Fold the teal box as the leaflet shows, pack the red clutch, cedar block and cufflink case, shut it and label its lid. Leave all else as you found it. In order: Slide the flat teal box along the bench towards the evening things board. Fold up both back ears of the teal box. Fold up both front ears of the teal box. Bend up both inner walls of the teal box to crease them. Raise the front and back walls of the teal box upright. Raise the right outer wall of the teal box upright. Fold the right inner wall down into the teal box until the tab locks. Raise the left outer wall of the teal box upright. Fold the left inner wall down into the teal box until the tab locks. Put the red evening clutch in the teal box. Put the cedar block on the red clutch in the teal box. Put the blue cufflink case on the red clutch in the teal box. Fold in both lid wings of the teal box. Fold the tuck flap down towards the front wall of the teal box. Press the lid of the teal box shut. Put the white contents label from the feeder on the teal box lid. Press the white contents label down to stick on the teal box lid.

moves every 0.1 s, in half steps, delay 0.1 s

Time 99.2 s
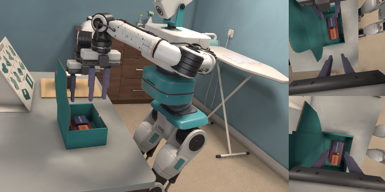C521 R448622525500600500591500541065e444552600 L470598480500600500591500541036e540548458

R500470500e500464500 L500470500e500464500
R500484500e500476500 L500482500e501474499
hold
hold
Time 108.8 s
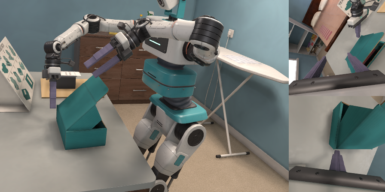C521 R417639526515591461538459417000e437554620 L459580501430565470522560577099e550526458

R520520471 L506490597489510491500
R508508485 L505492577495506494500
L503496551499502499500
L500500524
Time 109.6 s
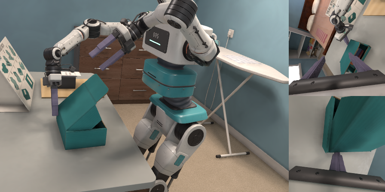C521 R421643521518590461537457418000e439559612 L460578522432567469530564571100e530515474

L504520502499500501500
R499500499 L514554504498500504500
L510562502498500507500
R500500497 L496540498
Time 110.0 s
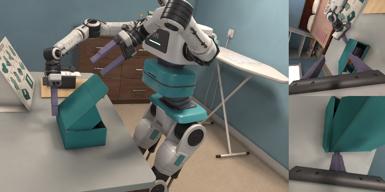C521 R421643520518590461537457418000e439559612 L462585522431565469529565571100e528517474

L493520498
L501518501e494502503
L508522503
L510528502
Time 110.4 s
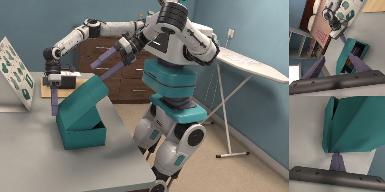C521 R421643520517590461537457418000e439559612 L462590522430564469528565571100e524520474

L508532500
L506536500
L501538499
L497540497
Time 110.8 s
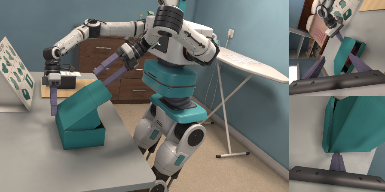C521 R420643520517590461537457418000e439559612 L466596524430565470529564571100e522523475

L492542494
L488542492
L479542489e474524513
L477542489
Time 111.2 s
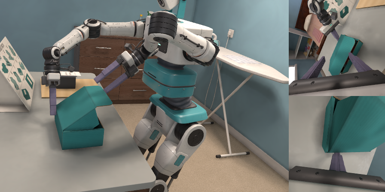C521 R419643520516590460537457417000e439559612 L466605524431566470530564571100e518528476

L479540489
L479538489
L475534487
L472530487
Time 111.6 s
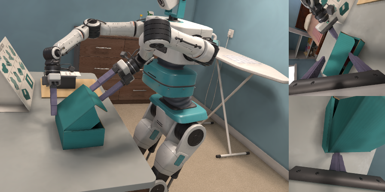C521 R420643520517590461537457418000e439559612 L462614522430565469529565571100e514533477

L475526487502498493500
L483524491508498479500
L488524492513500470500e521484487
L489526494514500468500
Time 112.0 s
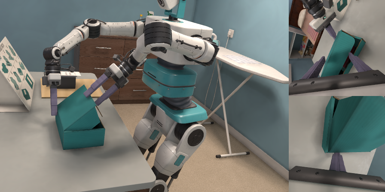C521 R420643520517590461537457418000e439559612 L458620520437573472535558573100e515536475

L489528494514498468500
L489528494515498465500
L489526494516500467500
L490526495514500468500
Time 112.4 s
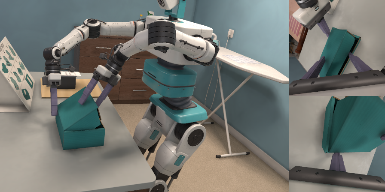C521 R420643520517590461537457418000e439559612 L456625519459589481547539579100e518534473

L493526495514500468500
L496524498514498468497
L500524500514498468527
L503524503517498468500e484526509
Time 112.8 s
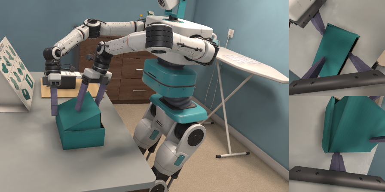C521 R421643520517590461537457418000e439559612 L455629518481598490554519582101e516537474

L505522506517498474500e485520511
L508520512512500481500e490520507
L511520515509500489500
L512522516
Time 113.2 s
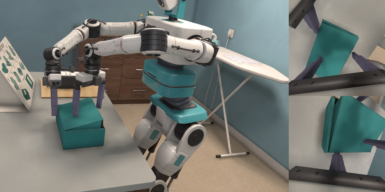C521 R421643520517590461537457418000e439559612 L456633520498600497556503583128e513541477

L509524513503500497500
L507524507
L505522506
L504516504
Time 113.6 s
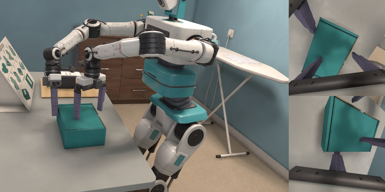C521 R421643520518590461537457418000e439559612 L457637521499600498556502583128e512544477

L504516504
hold
hold
hold
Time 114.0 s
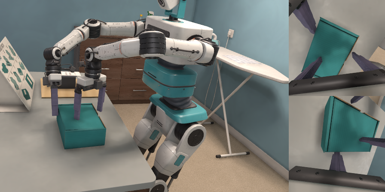C521 R421643520517590461537457418000e439559612 L457637521498600497555504583128e512544477

hold
R497502500
hold
R499502499
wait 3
R482472527496500498500 L504494504
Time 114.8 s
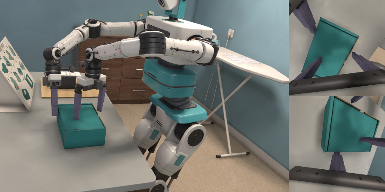C521 R421643520517590461537457418000e439559612 L457637521498600497555504583128e512544477

R466442558492498497500 L504472504506502495468
R466434582489498494500 L499450501
R481448590488498489500 L492444500501500499460
R495466596487498485500 L474456492501500499460e497480508
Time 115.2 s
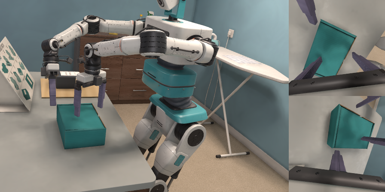C521 R416634531520588456537452420000e436555625 L457631522500600499556501583128e513542476

R508482601488500481500 L458472487501500499460e488490516
R516492604488502478500 L449486482500500500460e483500520
R519494602486504478500 L446496482500500500460
R520494603483506478500 L444500480500500500460
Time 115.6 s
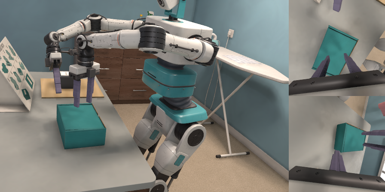C521 R416628553530580448530440425000e437557649 L449624519500600500556500583050e510539480

R519494602480508478500 L449502482499500501469
R517496600477512478500 L468500488499500501500
R517496600476516479500
R519494599475518482500
